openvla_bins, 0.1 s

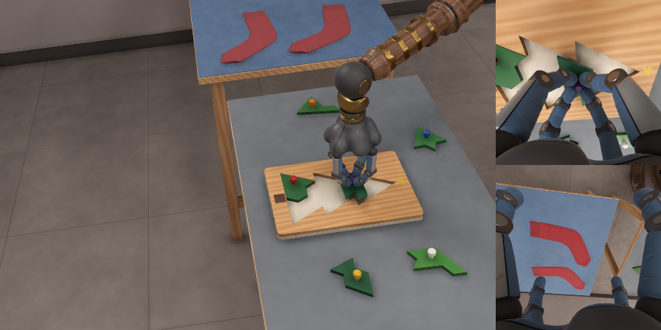R 438 -730 2133, 8 77 63, -53 57 -63, 195, tips 0 -110 179, 109 0 179, 0 109 179, -109 0 179. L 255 29 1663, 9 76 64, 69 -51 52, 12, tips 0 16 178, 15 0 179, 0 -16 178, -16 -1 179. Base. Camera 1145, -8 -77 -63

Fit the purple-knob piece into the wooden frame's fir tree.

128 128 128 128 128 128 255 128 128 128 128 128 128 128 128 128 128 128 128 128 130 129 128 128 128 0 128 128 128 128 128 128 128 128 128 128 128 128 128 128 128
